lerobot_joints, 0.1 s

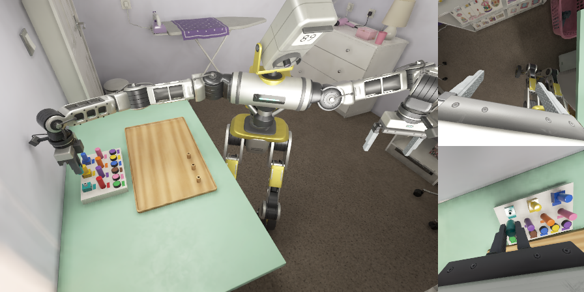R joints 76 70 -58 43 -107 99 -146, 408 -651 145, 0 1 -100, -89 -46 0, 19. L joints 20 110 6 120 120 -102 31, 282 372 297, 0 0 -100, 0 -100 0, 110. Torso joints 338. Base. Camera 899 -81 781, -74 -9 -67, -15 99 3
{"right_j1.pos": 76.0, "right_j2.pos": 69.8, "right_j3.pos": -58.3, "right_j4.pos": 43.3, "right_j5.pos": -106.7, "right_j6.pos": 99.2, "right_j7.pos": -146.3, "right_grip.pos": 17, "left_j1.pos": 20.1, "left_j2.pos": 110.0, "left_j3.pos": 5.6, "left_j4.pos": 120.3, "left_j5.pos": 120.3, "left_j6.pos": -101.9, "left_j7.pos": 30.9, "left_grip.pos": 100, "t1.pos": 338.4, "forward.pos": 0.0, "left.pos": 0.0, "turn_left.pos": 0.0}

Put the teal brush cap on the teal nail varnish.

{"right_j1.pos": 72.8, "right_j2.pos": 69.3, "right_j3.pos": -58.6, "right_j4.pos": 42.1, "right_j5.pos": -105.4, "right_j6.pos": 95.5, "right_j7.pos": -149.3, "right_grip.pos": 0, "left_j1.pos": 20.3, "left_j2.pos": 110.0, "left_j3.pos": 5.5, "left_j4.pos": 120.3, "left_j5.pos": 120.3, "left_j6.pos": -102.0, "left_j7.pos": 30.9, "left_grip.pos": 100, "t1.pos": 338.4, "forward.pos": 0.0, "left.pos": 0.0, "turn_left.pos": 0.0}
